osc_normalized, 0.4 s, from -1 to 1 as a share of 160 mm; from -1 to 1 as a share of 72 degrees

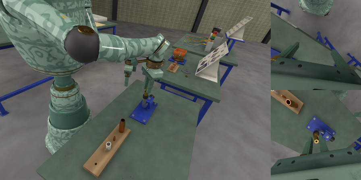R 525 -151 1012, -1 1 -100, -47 88 1, 22. L 403 84 895, 0 0 -100, 0 100 0, 110. Base. Camera 474 -693 1376, -1 81 -58, 98 11 14

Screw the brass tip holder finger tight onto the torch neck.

[0.003, 0.003, 0.004, 0.002, -0.007, 0.659, 0.61, 0.000, 0.000, 0.000, 0.000, 0.000, 0.000, -1.00, 0.000, 0.000, 0.000]
